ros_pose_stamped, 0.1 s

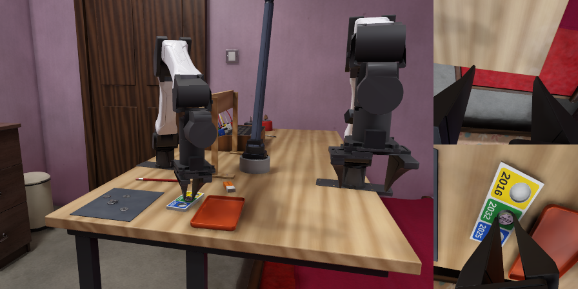R 339 -85 22, 2 0 -100, -58 81 -1, 19. L 396 296 111, 0 2 -100, -5 100 2, 75. Camera 1033 237 304, -92 -33 -20, -34 94 0
right_pose: {position: {x: 0.3388, y: -0.0851, z: 0.0218}, orientation: {x: -0.307, y: 0.952, z: -0.005, w: 0.008}}
right_gripper: {position: 0.0189}
left_pose: {position: {x: 0.3959, y: 0.2956, z: 0.1112}, orientation: {x: -0.027, y: 1.000, z: 0.009, w: 0.000}}
left_gripper: {position: 0.0750}

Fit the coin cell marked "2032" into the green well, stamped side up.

right_pose: {position: {x: 0.3384, y: -0.0852, z: 0.0201}, orientation: {x: -0.315, y: 0.949, z: -0.003, w: 0.005}}
right_gripper: {position: 0.0171}
